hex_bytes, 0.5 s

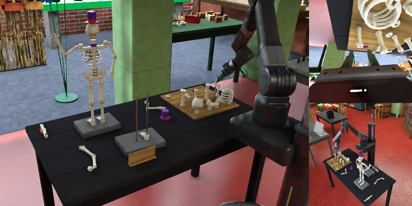R 414 687 1754, -48 80 36, -60 0 -80, 42. Base. Camera 814, 1 44 90, 100 -3 0

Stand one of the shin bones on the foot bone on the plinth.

8F77FE94D8008008009DC800800800
